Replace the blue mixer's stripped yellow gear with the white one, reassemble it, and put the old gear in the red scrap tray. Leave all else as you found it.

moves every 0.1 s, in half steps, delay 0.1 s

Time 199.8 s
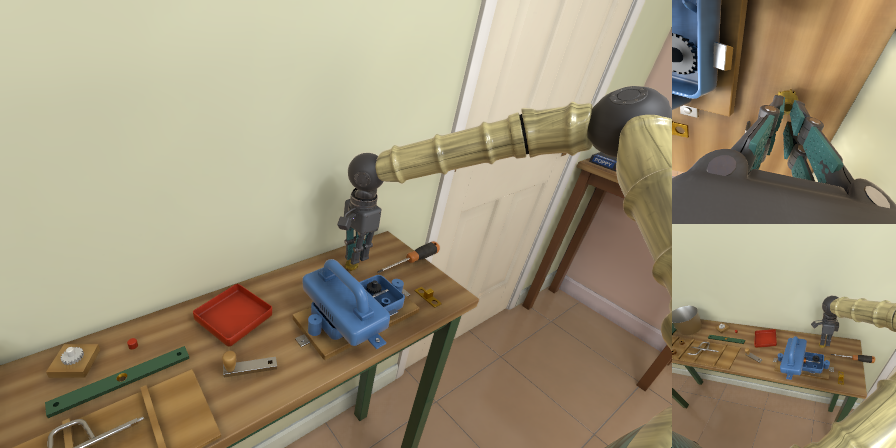C532 R525648461501600501444499583011e626541417

R499500498
hold
hold
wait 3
R500500500500500500523
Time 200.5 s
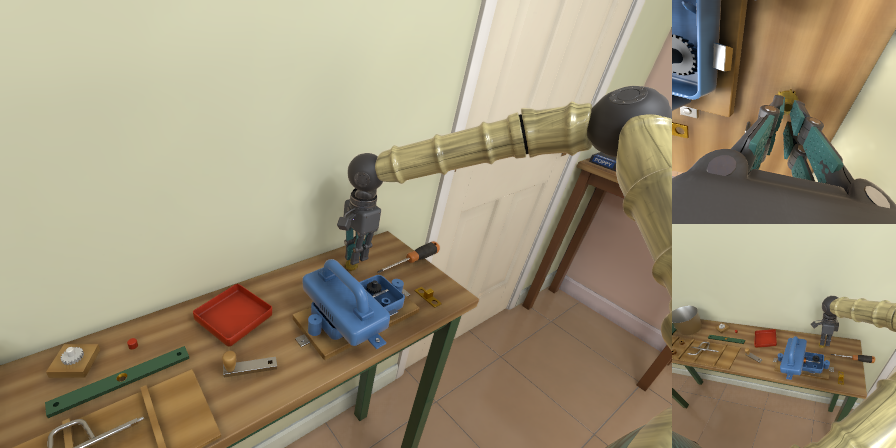C532 R525648461501600501444499583011e626541417

hold
hold
R499498498
hold
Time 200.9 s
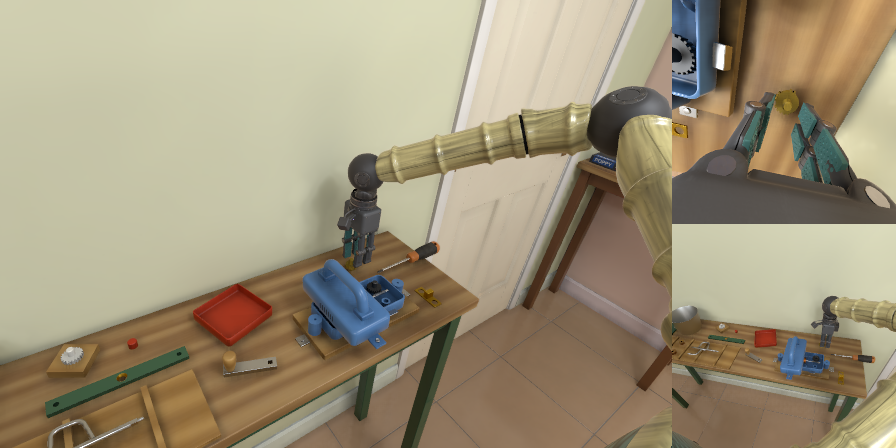C532 R526648461501600501444500583034e626541417

hold
hold
R500478500
R499456498
R494430495
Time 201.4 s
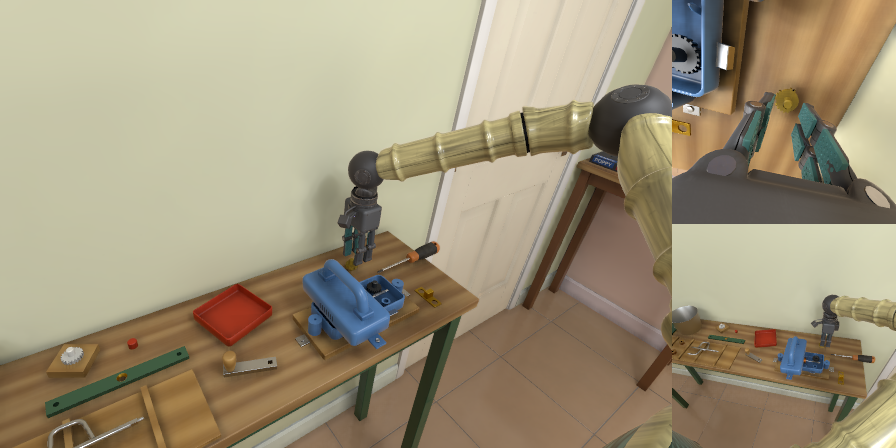C532 R526645461501600501444499583034e626540417

R486422489e505470488
R457440475e480476495
R429472456e449480503
R411492447e428482504
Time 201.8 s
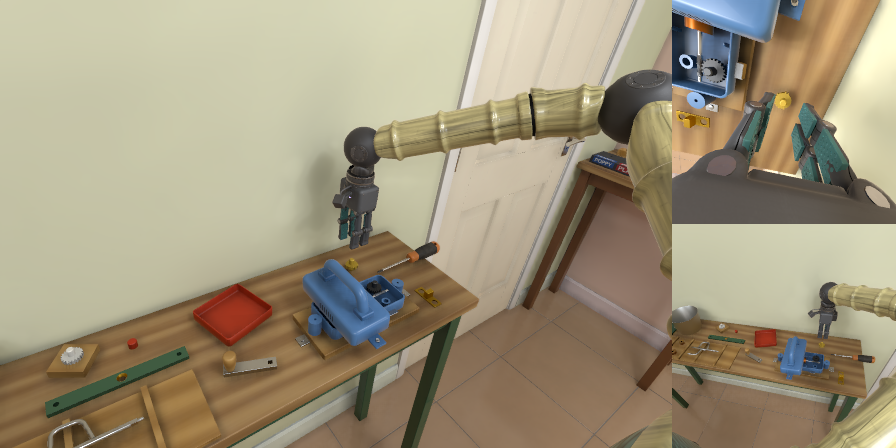C532 R520631457500600501444499583034e626534415

R408498444e424486504
R410498443e423488502
R410500443e421488500
R410502443e420492498
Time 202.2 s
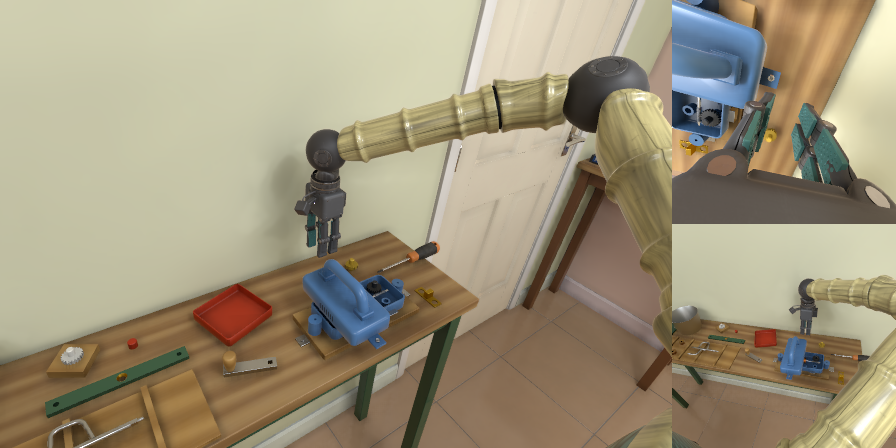C532 R500631445501600501444499583034e610531415

R408500444e420496497
R408498444e419494493
R410500443e416494489
R411500445e417500489
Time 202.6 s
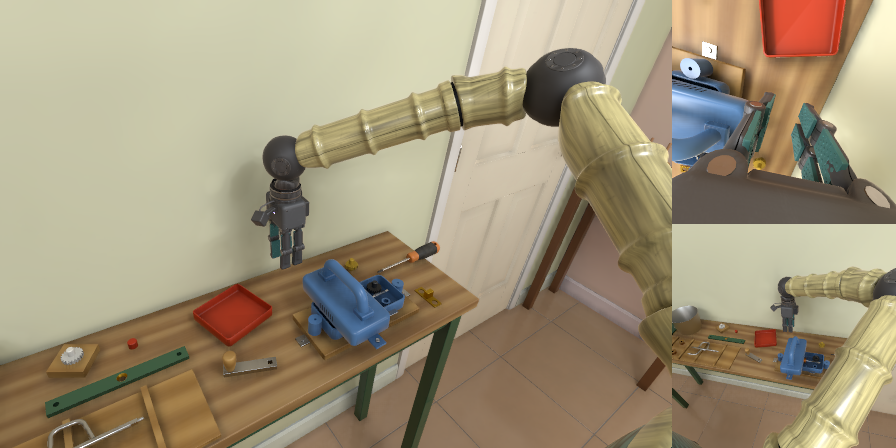C532 R480631433501600501444500583034e592529414

R411500445e419502486
R411500445e418500483
R410500443e415502479
R410498443e416506477
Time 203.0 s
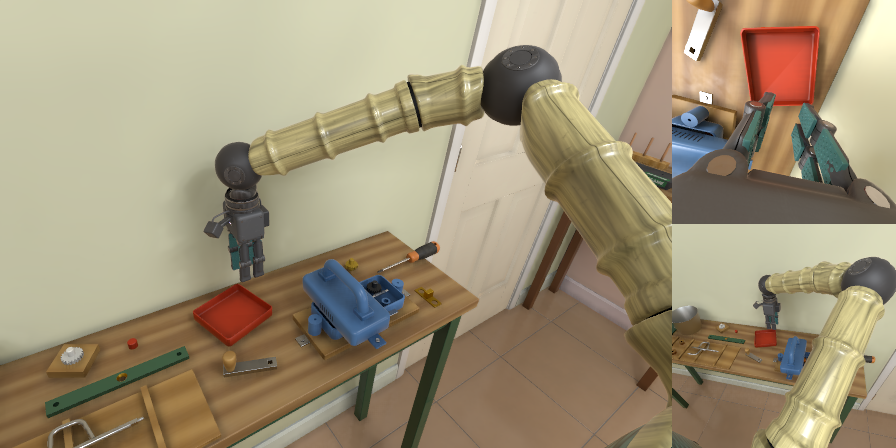C532 R460631421501600501444500583034e573529411

R411498445e417508474
R411500445e416508470
R411500445e416512469
R408500444e417516466
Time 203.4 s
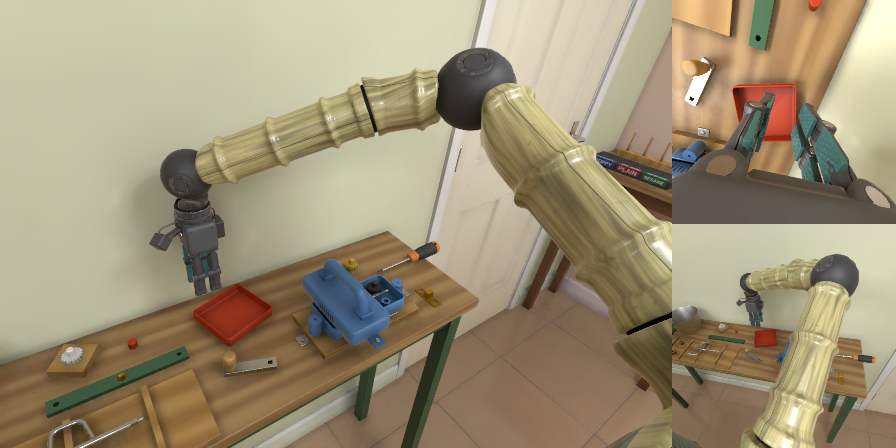C532 R441631409501600501444500583034e555530405

R410500443e416516462
R411500445e419518459
R411498445e421520457
R410500443e419524453
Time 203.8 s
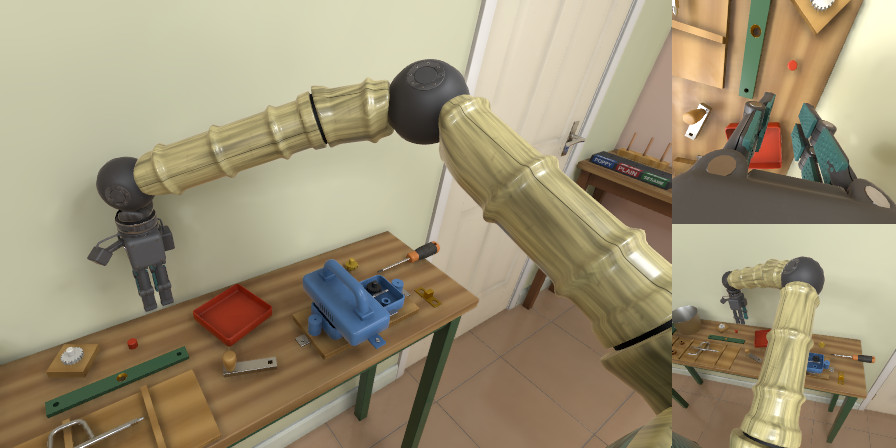C532 R421631397501600501444500583034e536534397

R410502443e420526448
R411500445e419528445
R413502446e423532443
R431520458
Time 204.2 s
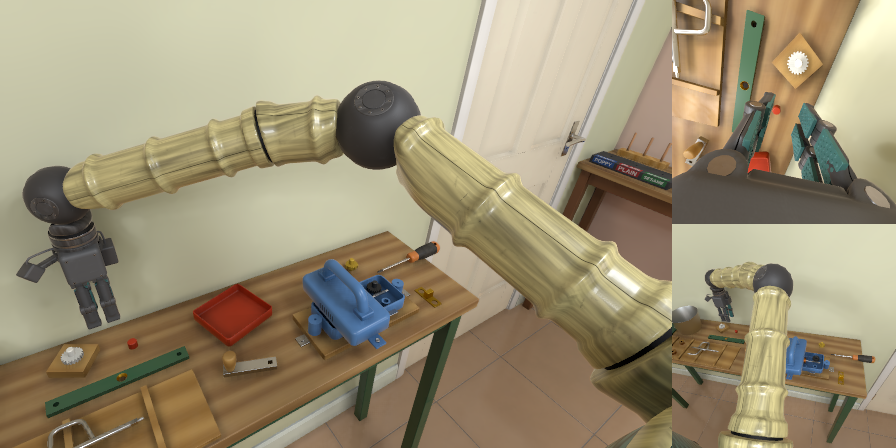C532 R401631384501600501444500583034e518540385

R452538470
R477544486
R493538496
R500520500
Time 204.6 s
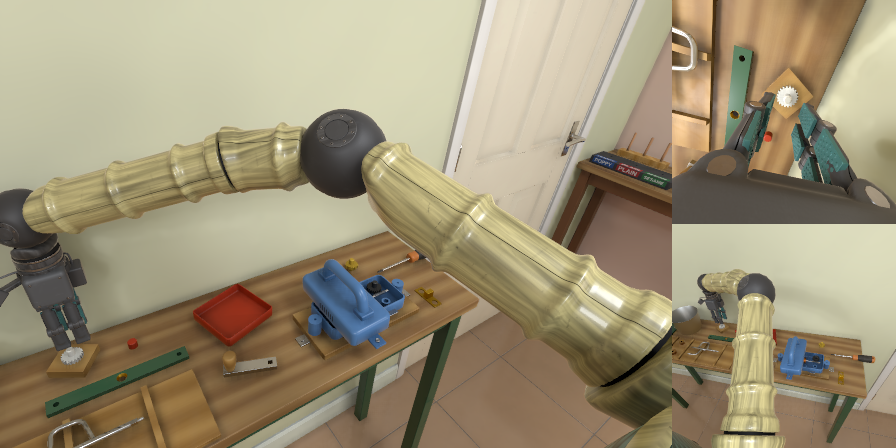C532 R392639379501600501444500583034e508547377

R502506501500500500500
hold
hold
R500498500
hold
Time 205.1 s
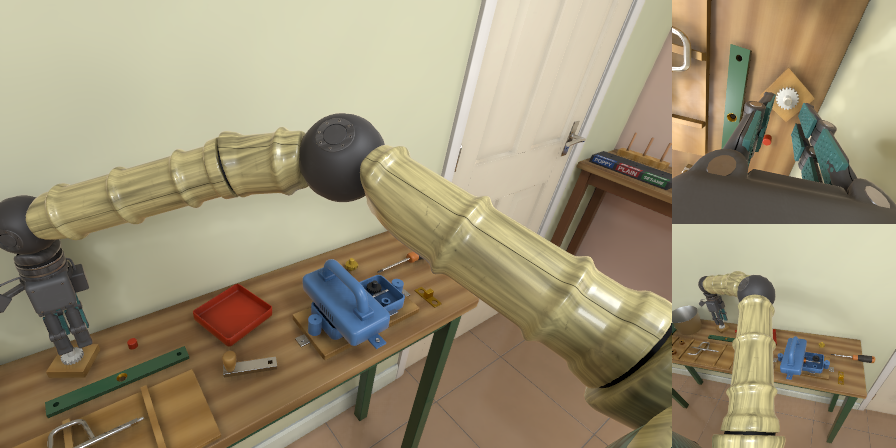C532 R392640379501600501443500582034e507549377

hold
R502498499
hold
hold
R500500500
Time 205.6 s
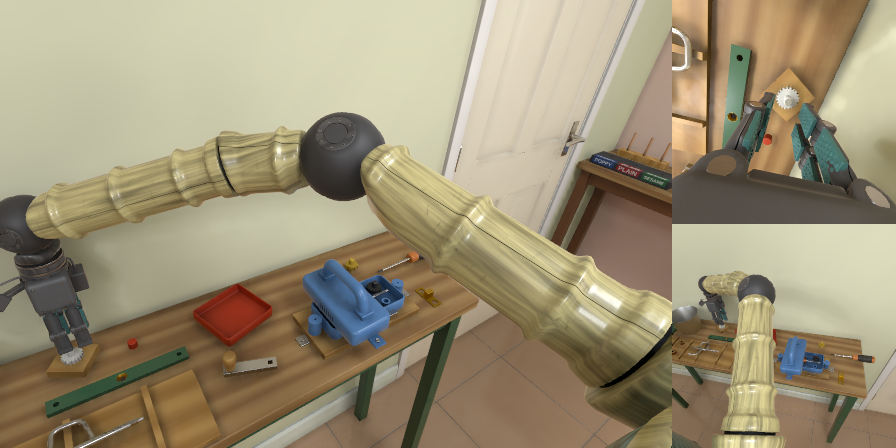C532 R393640379501600501444500583034e507548377

hold
R501508502500500500487
R502520501
R502530501
R500530500
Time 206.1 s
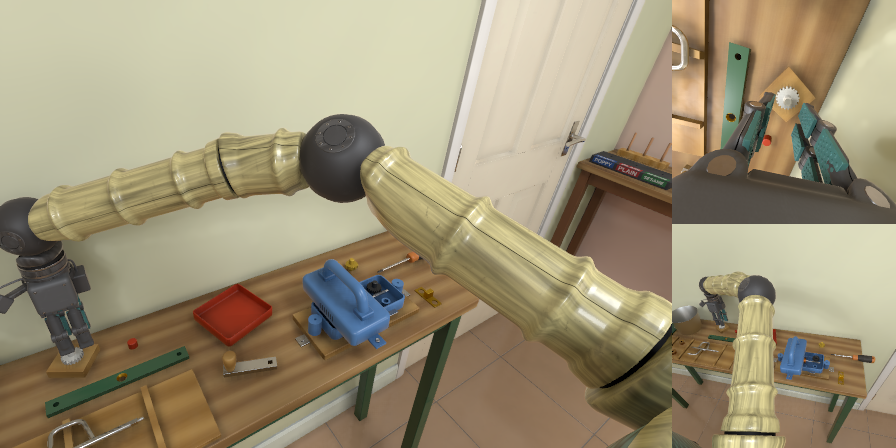C532 R393642379501600501444500583034e507549378

R500522500e500520506
Re502512506
hold
hold
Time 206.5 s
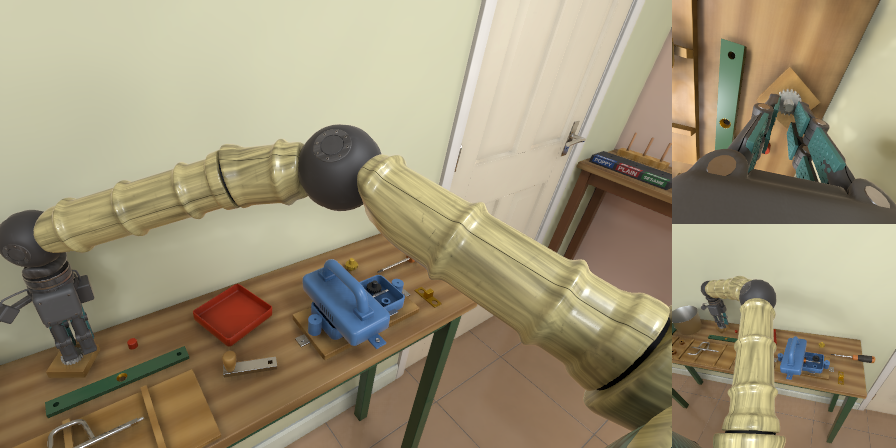C532 R393647379501600501444500583021e507553378

R499500498500500500487
hold
hold
hold
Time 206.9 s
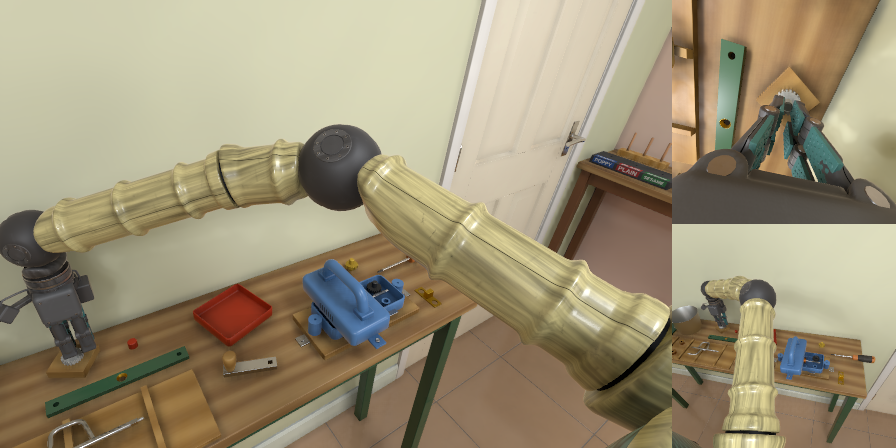C532 R393647379501600501444500583011e507553378

R500500500500500500497
R500500500500500500497
R500500500500500500497
R500500500500500500497
R500500500500500500497
R500500500500500500497
R500500500500500500497
R500500500500500500497
R500502500500500500497
R500502500500500500497
R500502500500500500497
R500502500500500500497
R500502500500500500497
R502496499500500500497
R502484499502500499497
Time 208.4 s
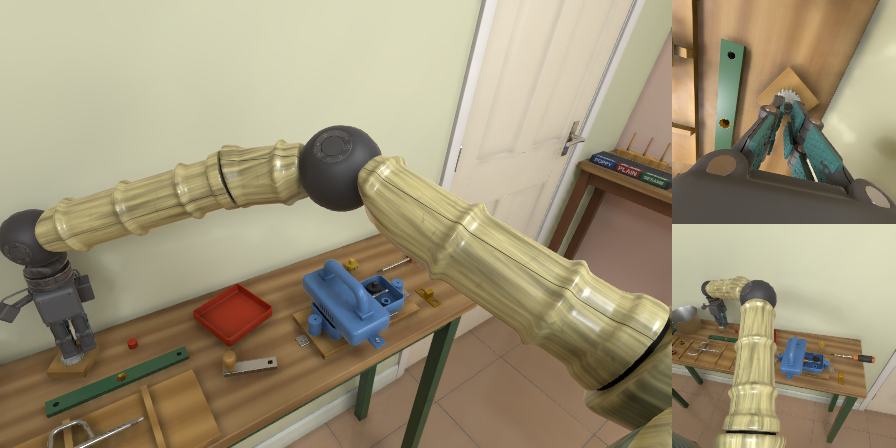C532 R393647379501600500444500583011e507553378

R500472500
R499466498
R499452498
R500430500
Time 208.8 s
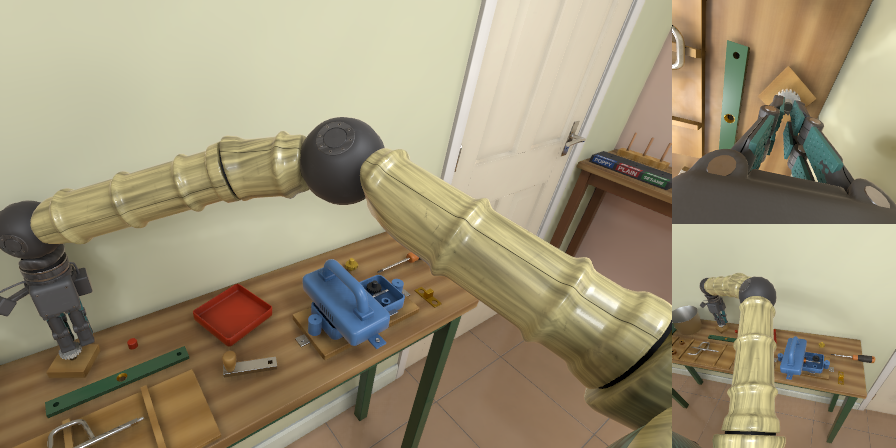C532 R393642379501600501443499583011e507550378

R500408500e514458498
R500396500
R503394503
R509398502
